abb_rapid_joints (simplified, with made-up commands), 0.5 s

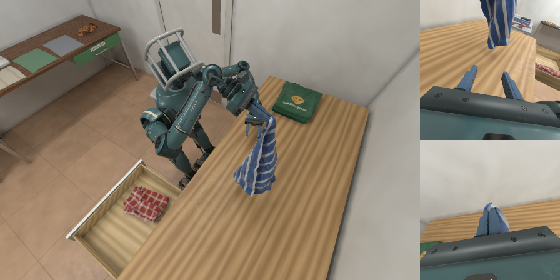R joints 123 25 -60 76 60 -94 41, 557 -145 1450, 90 5 -42, 5 -100 0, 2. L joints 61 70 -79 116 135 -21 -67, 453 131 965, 37 -87 -34, -92 -39 0, 55. Torso joints 377. Base. Camera 646 -567 1902, -34 46 -82, 83 55 -4
T_ROB_R: MoveAbsJ [122.6,24.5,-60.0,75.9,60.1,-94.1,40.8], v10, fine, tool0;
T_ROB_R: g_MoveTo 1.7;
T_ROB_L: MoveAbsJ [61.1,69.7,-79.3,116.2,135.3,-21.2,-67.0], v10, fine, tool0;
T_ROB_L: g_MoveTo 54.8;
Set_torso [377.3];
Set_base [0.0,0.0,0.0];

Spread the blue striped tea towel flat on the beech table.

T_ROB_R: MoveAbsJ [122.6,24.6,-60.0,76.0,60.1,-94.1,40.8], v10, fine, tool0;
T_ROB_R: g_MoveTo 0.0;
Set_base [-0.2,0.0,0.0];
